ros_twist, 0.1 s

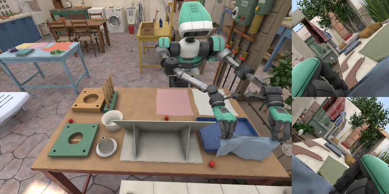R 835 40 161, 55 4 -84, 83 9 55, 0, tips 15 33 124, 19 46 124, 5 45 124, -12 47 121, -27 80 109. L 838 234 161, 53 -9 -84, -82 16 -54, 0, tips 11 -43 124, 21 -52 126, 4 -63 124, -12 -51 122, -28 -54 109. Base. Camera 1206 -295 696, -77 -5 -63, -3 100 -3

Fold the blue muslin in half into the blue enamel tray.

right_twist: {linear: {x: -0.093, y: 0.010, z: -0.063}, angular: {x: 0.00, y: 0.00, z: 0.00}}
right_gripper: {position: 0.000}
right_thumb: {thumb_x: 0.000, thumb_y: 0.000, thumb_z: 0.000}
right_index: {index_x: 0.000, index_y: 0.000, index_z: 0.000}
right_middle: {middle_x: 0.000, middle_y: 0.000, middle_z: 0.000}
right_ring: {ring_x: 0.000, ring_y: 0.000, ring_z: 0.000}
right_little: {little_x: 0.000, little_y: 0.000, little_z: 0.000}
left_twist: {linear: {x: -0.100, y: -0.010, z: -0.049}, angular: {x: 0.00, y: 0.00, z: -0.08}}
left_gripper: {position: 0.000}
left_thumb: {thumb_x: 0.000, thumb_y: 0.000, thumb_z: 0.000}
left_index: {index_x: 0.000, index_y: 0.000, index_z: 0.000}
left_middle: {middle_x: 0.000, middle_y: 0.000, middle_z: 0.000}
left_ring: {ring_x: 0.000, ring_y: 0.000, ring_z: 0.000}
left_little: {little_x: 0.000, little_y: 0.000, little_z: 0.000}
cmd_vel: {linear: {x: 0.000, y: 0.000}, angular: {z: 0.00}}
